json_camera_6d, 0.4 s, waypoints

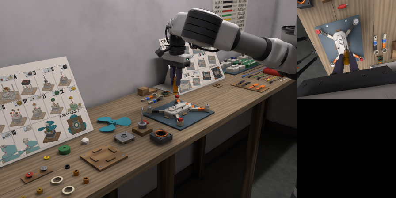R 113 -70 1187, 0 93 36, -71 -25 66, 17. Base. Camera 504, 0 -93 -36
{"arm": {"position": [0.113, -0.070, 1.187], "rotation": [-0.707, 0.253, -0.661, -0.707, -0.254, 0.660], "gripper": 0.017}, "base": [0.000, 0.000, 0.000]}

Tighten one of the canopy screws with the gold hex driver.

{"arm": {"position": [0.113, -0.065, 1.189], "rotation": [-1.000, 0.004, -0.012, -0.013, -0.362, 0.932], "gripper": 0.008}, "base": [0.000, 0.000, 0.000]}
